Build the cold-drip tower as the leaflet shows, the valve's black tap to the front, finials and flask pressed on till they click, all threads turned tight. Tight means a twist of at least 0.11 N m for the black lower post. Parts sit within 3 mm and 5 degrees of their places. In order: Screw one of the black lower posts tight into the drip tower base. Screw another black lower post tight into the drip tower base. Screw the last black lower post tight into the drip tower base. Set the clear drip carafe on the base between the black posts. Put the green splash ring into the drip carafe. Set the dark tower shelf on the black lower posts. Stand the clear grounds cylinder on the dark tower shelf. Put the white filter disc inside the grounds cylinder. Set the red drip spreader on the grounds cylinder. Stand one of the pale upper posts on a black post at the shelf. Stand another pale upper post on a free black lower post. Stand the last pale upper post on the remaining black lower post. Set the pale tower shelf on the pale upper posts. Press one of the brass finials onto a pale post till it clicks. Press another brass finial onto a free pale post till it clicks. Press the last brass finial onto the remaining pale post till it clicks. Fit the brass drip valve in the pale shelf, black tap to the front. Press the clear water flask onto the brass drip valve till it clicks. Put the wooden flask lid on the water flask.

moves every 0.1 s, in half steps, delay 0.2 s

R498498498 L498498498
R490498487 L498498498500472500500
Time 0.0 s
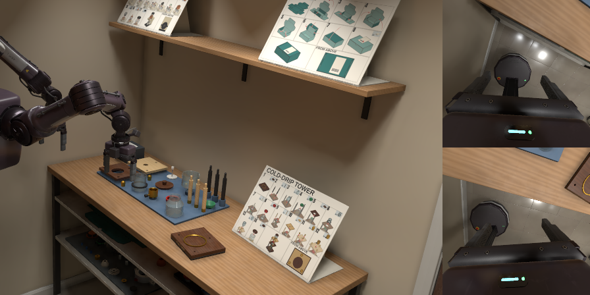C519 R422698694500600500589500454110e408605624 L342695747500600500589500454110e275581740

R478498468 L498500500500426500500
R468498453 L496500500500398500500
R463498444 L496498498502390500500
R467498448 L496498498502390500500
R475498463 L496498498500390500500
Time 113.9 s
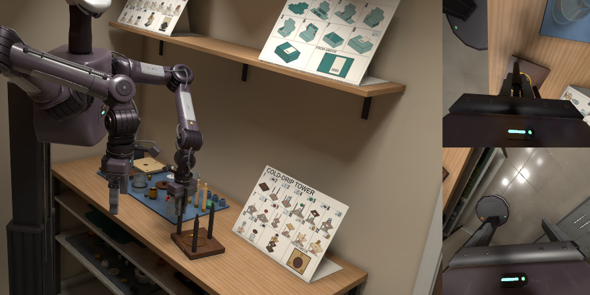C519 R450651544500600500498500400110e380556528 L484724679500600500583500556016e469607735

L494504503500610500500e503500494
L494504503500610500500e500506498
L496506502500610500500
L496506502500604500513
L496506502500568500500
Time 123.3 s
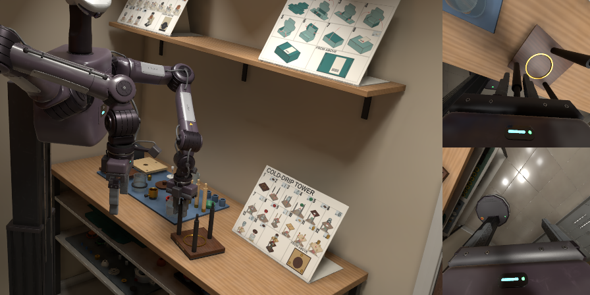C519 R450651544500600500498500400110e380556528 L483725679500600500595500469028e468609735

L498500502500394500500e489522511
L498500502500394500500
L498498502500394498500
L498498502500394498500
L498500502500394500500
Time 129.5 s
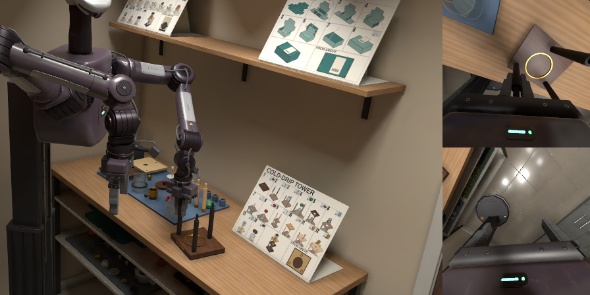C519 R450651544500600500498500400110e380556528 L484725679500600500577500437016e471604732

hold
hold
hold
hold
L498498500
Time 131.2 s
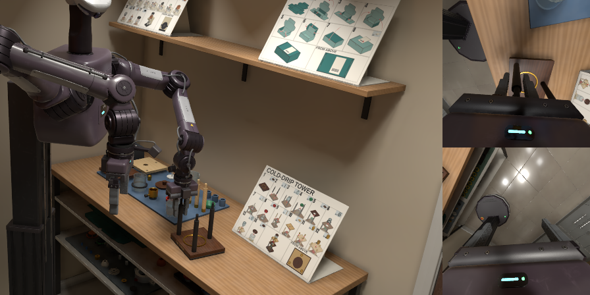C519 R450651544500600500498500400110e380556528 L483726679500600500577500564029e465615739

L498500500500394498500
L498498502500394500500
L498498502500394500500
L500500502500396500500
L498500500500396500500e492516501
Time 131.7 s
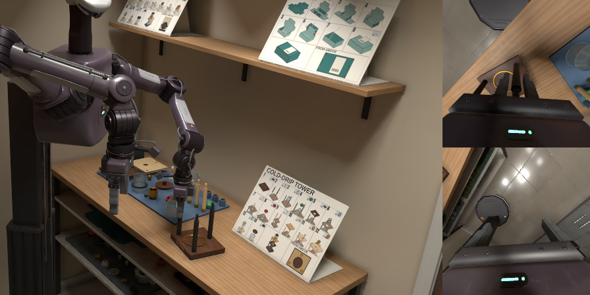C519 R450651544500600500498500400110e380556528 L483726679500600500487500599029e460623741

L498498502500394500500
L498498500500394500500
L498500502500394500500
L498500502500394498500
L498500502500394498500
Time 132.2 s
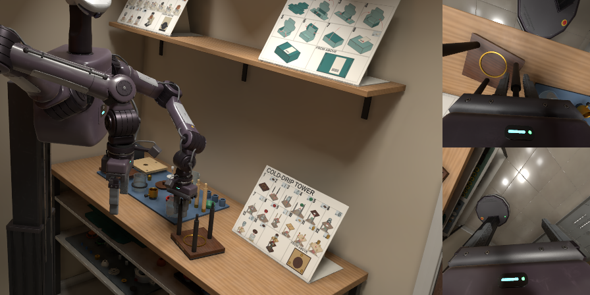C519 R450651544500600500498500400110e380556528 L483726679500600500409500542029e457628742

L498500502500394500500e492514499
L498498502498396500500
L498498500498394500500
L496500500500394500500
L498500500500396500500
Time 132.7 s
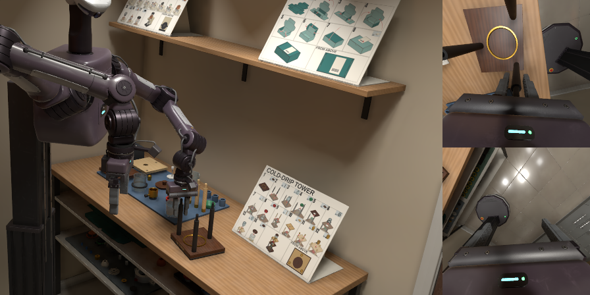C519 R450651544500600500498500400110e380556528 L483726679500600500416500446029e453633743

L498500502500394500500
L498498502500394500500e492514497
L498498500500402500471
L498500502500438500500
L498500502500476498500
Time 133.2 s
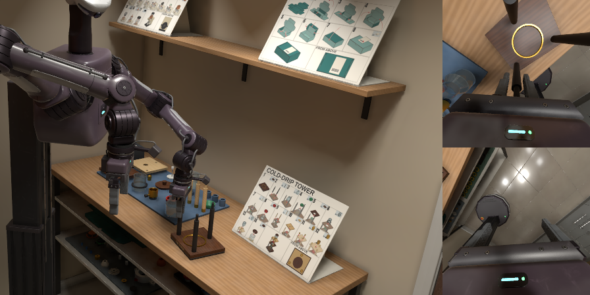C519 R450651544500600500498500400110e380556528 L483726679500600500500500400029e450638742

L498498502500494498500
hold
hold
L498500502
hold
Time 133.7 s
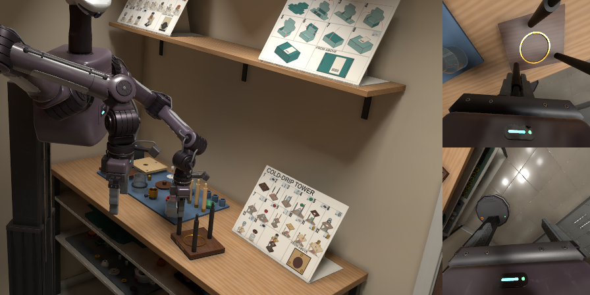C519 R450651544500600500498500400110e380556528 L483726679500600500520500402016e450639742

hold
L498500502500544500500
L498500502500590500500
L498500502500606500500e516480502
L498500502500604502500
L498500502502604500500
L498500502502606500500
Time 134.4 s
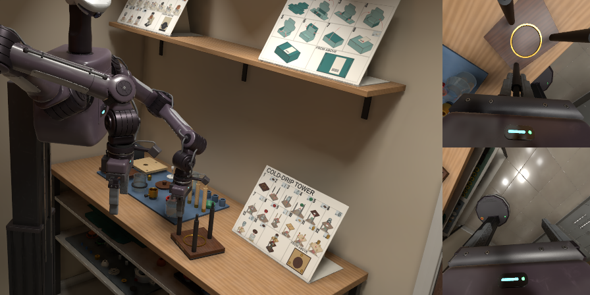C519 R450651544500600500498500400110e380556528 L483726679500600500467500406016e451636743

L498500502502606502500
L496500502502606500500e518478496
L496500502502606500500
L496500500502606500500
L496500500502606500500
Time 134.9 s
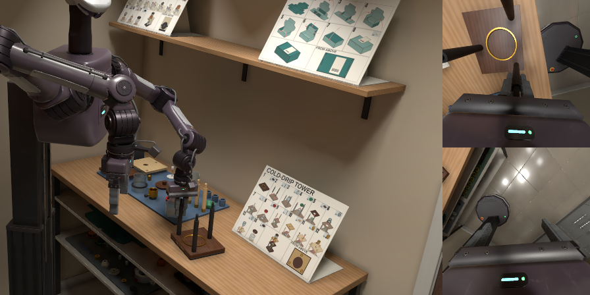C519 R450651544500600500498500400110e380556528 L483726679500600499401500487016e456630743

L496500500502606500500
L496500500502606498500e519476492
L496500500502606498500
L496500500502606498500
L496500500502606498500
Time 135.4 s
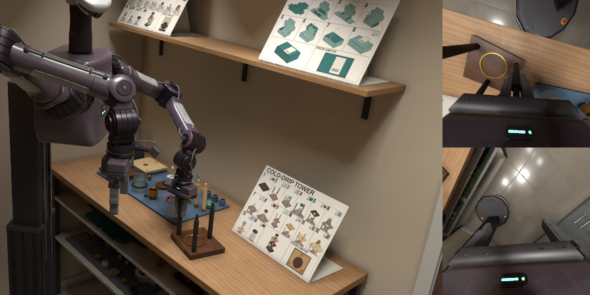C519 R450651544500600500498500400110e380556528 L483726679499600499436500577016e460624742

L496500500502608498500
L496500502500606498500
L496500502500606498500e515476490
L496500500500606498500
L496500502500606498500
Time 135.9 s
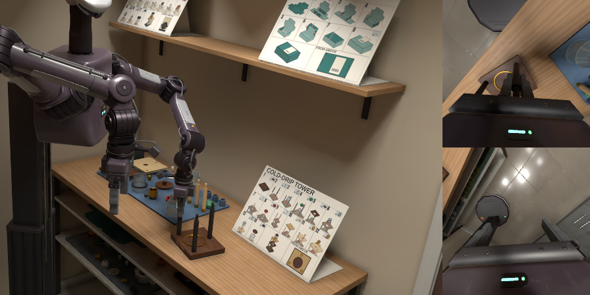C519 R450651544500600500498500400110e380556528 L484726679499600500530500595016e463618739

L496500502500606498500
L496500502500606498500
L496500502498606498500e514474486
L496500502498606498500
L496502502498606500500
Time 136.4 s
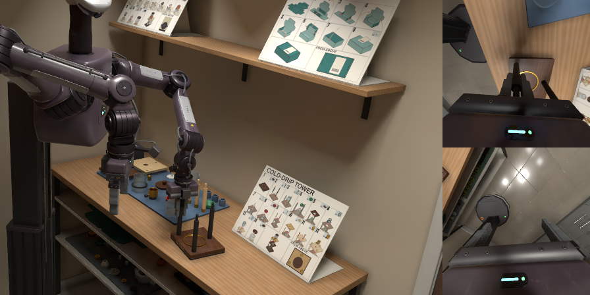C519 R450651544500600500498500400110e380556528 L484726679500600501597500525016e467612736

L496502502498606500500
L496502502498600500513
L496502502498564500500
L496502502498524500500
hold
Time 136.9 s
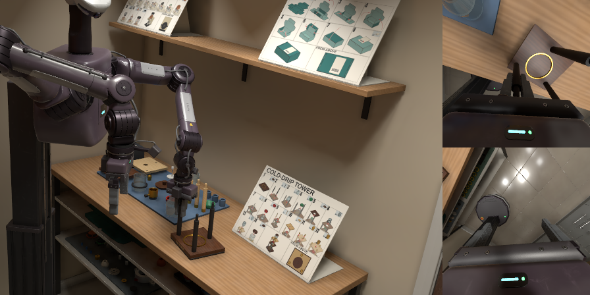C519 R450651544500600500498500400110e380556528 L483726679500600501577500436016e470605732

L498498500
hold
hold
hold
hold
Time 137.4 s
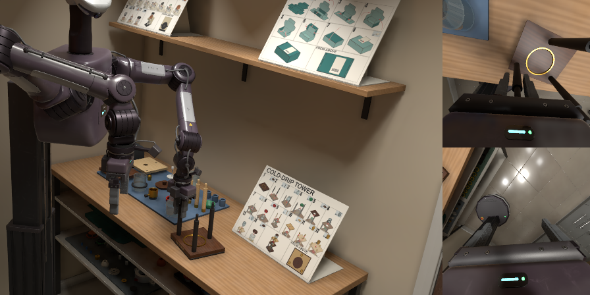C519 R450651544500600500498500400110e380556528 L483726679500600500574500432029e470605732

L498500502500456500500e498506502
L498500502500410500500
L498498502500394500500
L498498502500396500500
L498500502500396500500
L498500502500394498500
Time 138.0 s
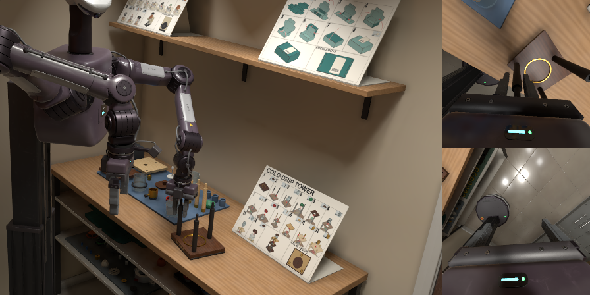C519 R450651544500600500498500400110e380556528 L483726679500600500599500489029e468610736

L498500502500394498500
L498500500500394500500
L498498500500394500500
L498498502500394500500e489520507
L498500502500394500500
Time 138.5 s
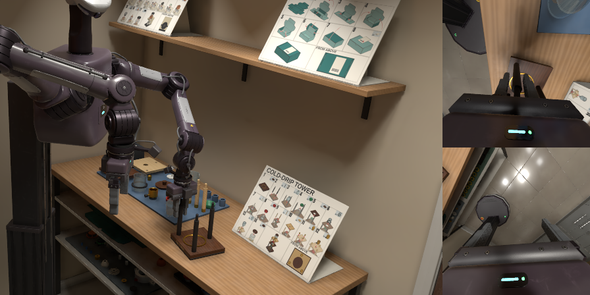C519 R450651544500600500498500400110e380556528 L483726679500600500562500578029e464618739

L498500502500394498500
L498500502500394498500
L498500502498396500500
L498498502498396500500e490516503
L498498502500394500500
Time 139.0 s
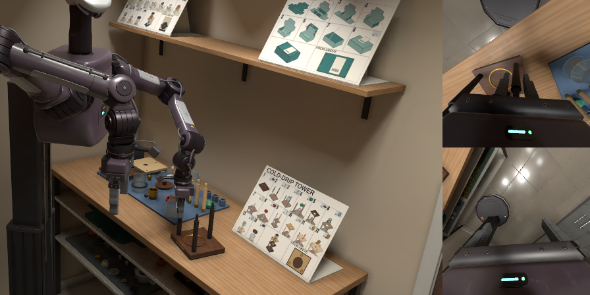C519 R450651544500600500498500400110e380556528 L483726679500600500467500594029e459624742

L498498500500394500500
L498500500500394500500
L498500502500394500500
L498500502500394500500
L498500502500394500500e492514499
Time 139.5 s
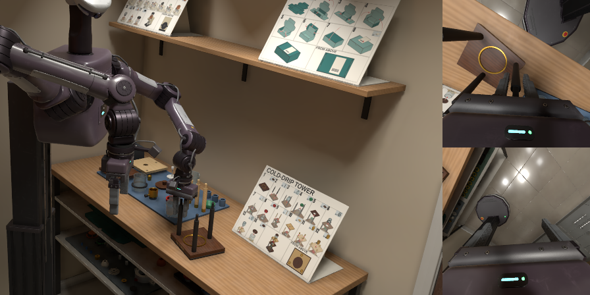C519 R450651544500600500498500400110e380556528 L483726679500600500403500523029e456630742

L498500500500394500500
L500498502500396498500
L498498502500396498500
L496500502500394500500
L498500500498394500500
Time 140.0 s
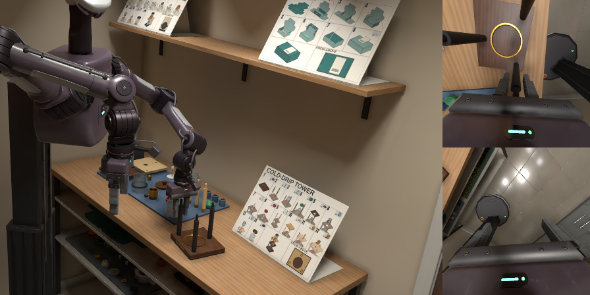C519 R450651544500600500498500400110e380556528 L483726679500600500428500430029e452635743

L498498500498394500500e492512497
L498498502500402500471
L498500502500438500500
L498500502500474500500
hold
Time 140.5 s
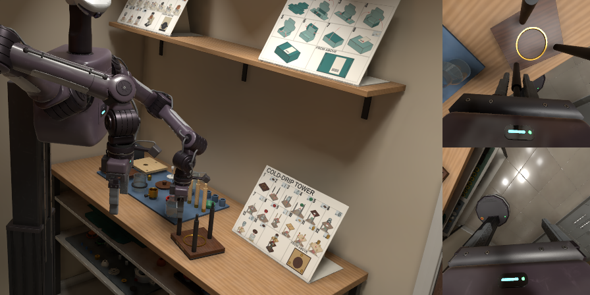C519 R450651544500600500498500400110e380556528 L483726679500600500514500401029e450639742

hold
hold
hold
hold
hold
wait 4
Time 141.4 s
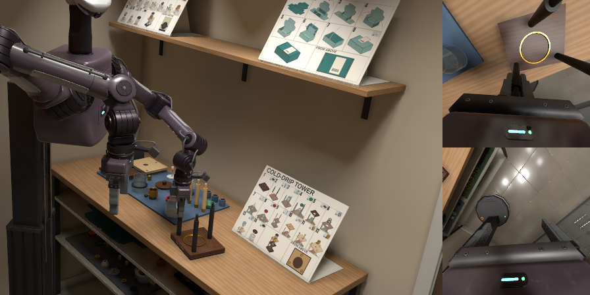C519 R450651544500600500498500400110e380556528 L483726679500600500520500402016e450639742

L496500502500544500500
L496500502500588500500
L496500502500602500500
L496500502500604500500
L496500502500604500500e516478500
L496500502500604500500
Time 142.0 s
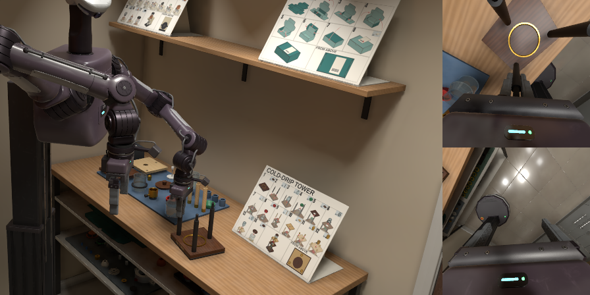C519 R450651544500600500498500400110e380556528 L483726679500600500459500409016e451637742

L496500502500602500500
L496500502500604500500
L496500502502604500500
L496500502502604500500
L496500502500602500500e518478496
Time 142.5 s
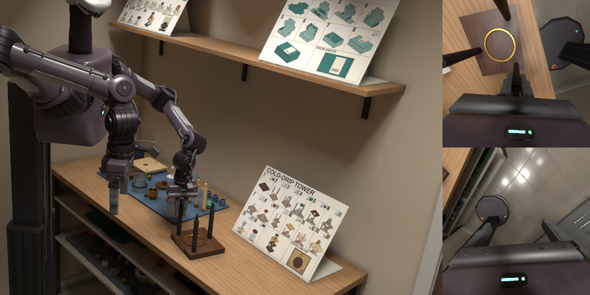C519 R450651544500600500498500400110e380556528 L483726679500600500400500494016e455631743

L496500502502602500500
L496500502502604500500
L496500502500600500500
L496500502500578500500
L496500502502554500500
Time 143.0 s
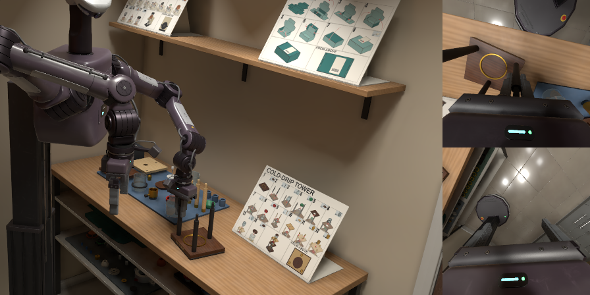C519 R450651544500600500498500400110e380556528 L483726679500600500431500573016e458626742

L496500502500544500500
L496500502500542500500
L496500502502542500500e509488495
L496500502500538500500
L496500502500530500500
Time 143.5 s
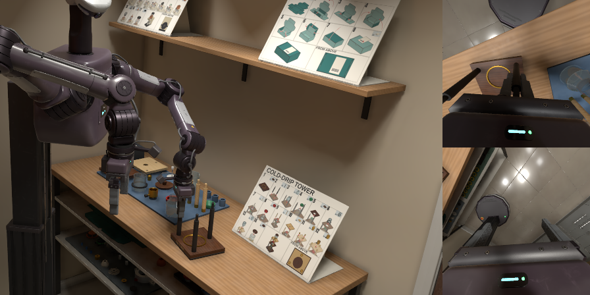C519 R450651544500600500498500400110e380556528 L483726679500600500478500598016e460623741

L496500502500520498500
L496500502500516498500
L498498502500498500500
hold
hold
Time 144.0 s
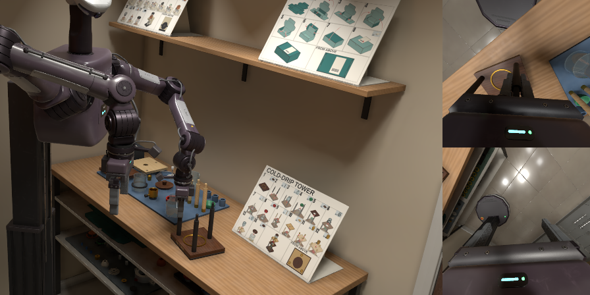C519 R450651544500600500498500400110e380556528 L483726679500600500493500600016e461622741

hold
hold
L498498502500510500500
L498498502500522500500
L498498502500528500500
L498498502500530500500
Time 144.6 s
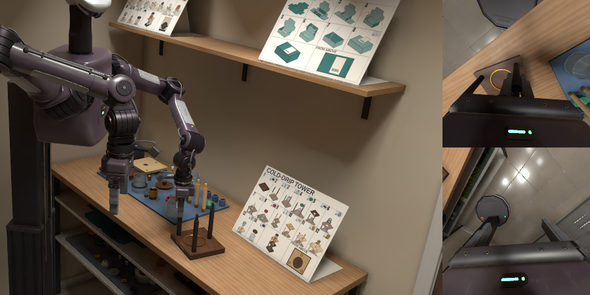C519 R450651544500600500498500400110e380556528 L483726679500600500496500600016e461622741

L496498502500520500500
hold
hold
L496500502500502500513
hold
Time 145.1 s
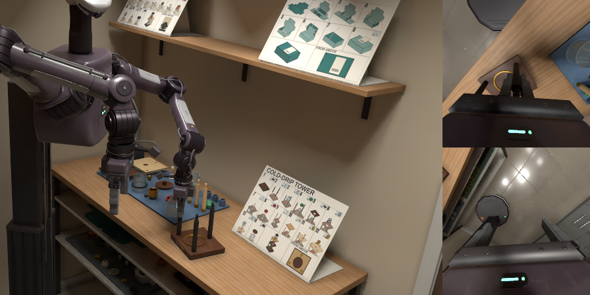C519 R450651544500600500498500400110e380556528 L484726679500600500511500599016e462621741

hold
hold
L500498502500496500500
L500498502500460500500
L498498500498422500500
L498500500500406500500
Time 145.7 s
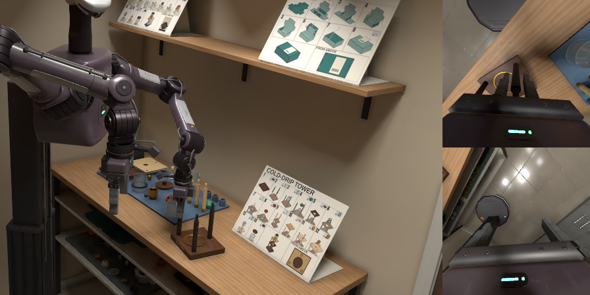C519 R450651544500600500498500400110e380556528 L484726679500600500507500600029e461622741

L498500502500404500500
L498498502500404500500e492512503
L498498502500404500500
L498498500500404500500
L498500502500402500500
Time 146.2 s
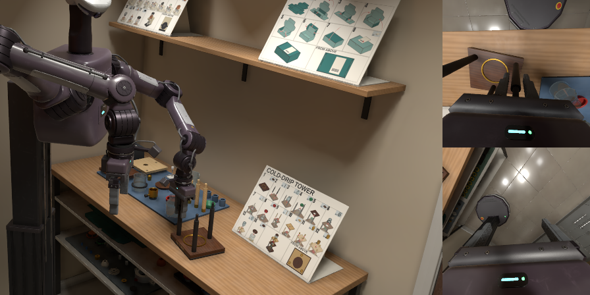C519 R450651544500600500498500400110e380556528 L483726679500600500427500568029e458627742

L498500502500402500500
L498500502500404500500
L498500502500404500500
L498498502500404500500e492512499
L498498502500404500500
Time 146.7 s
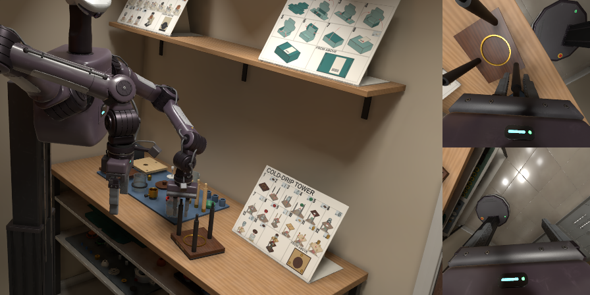C519 R450651544500600500498500400110e380556528 L483726679500600500401500483029e454632743

L498500500500410500500
L498500500500444500500
L498498500500480500500
hold
hold
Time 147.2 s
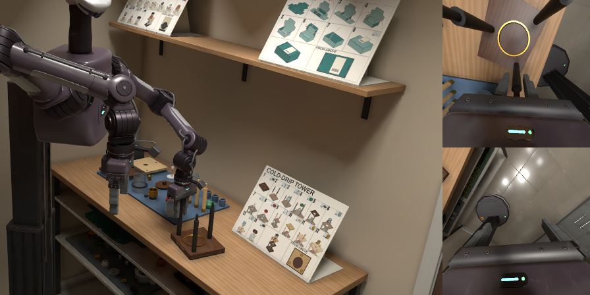C519 R450651544500600500498500400110e380556528 L483726679500600500436500423029e452635742

L498472502e509484505
L498444502e520458512
L498422502e530436513
L496414502500500500536e530428513
L495426511500496500500e520434514
